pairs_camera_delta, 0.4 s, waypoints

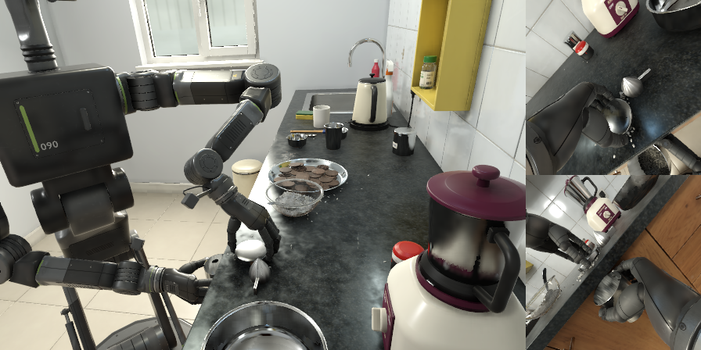R -104 233 832, 84 -20 50, 54 32 -78, 68, tips 15 6 124, 21 88 125, 4 89 125, -12 89 121, -28 89 109. L -25 175 773, 6 91 42, -95 -8 31, 72, tips 14 -2 124, 22 -89 125, 4 -89 125, -13 -82 121, -28 -84 109. Camera 1410, -6 -90 -42

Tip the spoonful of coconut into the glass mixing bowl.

R: position x=+0 y=+0 z=+0 grip=-15 thumb thumb_x=+0 thumb_y=+22 thumb_z=-2 index index_x=+0 index_y=-11 index_z=+0 middle middle_x=+0 middle_y=-6 middle_z=-1 ring ring_x=+0 ring_y=-3 ring_z=+0 little little_x=+0 little_y=+0 little_z=+0 | L: position x=-9 y=-4 z=-6 rotation rx=-0.2 ry=-1.7 rz=-0.8 grip=-15 thumb thumb_x=+2 thumb_y=-31 thumb_z=-2 index index_x=-1 index_y=+18 index_z=-1 middle middle_x=+0 middle_y=+9 middle_z=-1 ring ring_x=+0 ring_y=+3 ring_z=-1
